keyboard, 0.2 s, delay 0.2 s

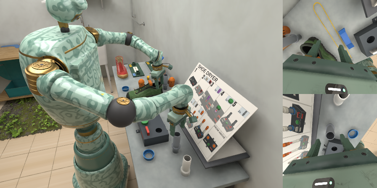R 144 611 578, 0 100 1, -75 0 -66, 65. L 97 619 1006, 12 99 -3, -55 4 -84, 58. Base. Camera 772, -3 57 82, 100 5 0

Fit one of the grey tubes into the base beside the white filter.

L> d15 r6 w37 q8 l1 z4
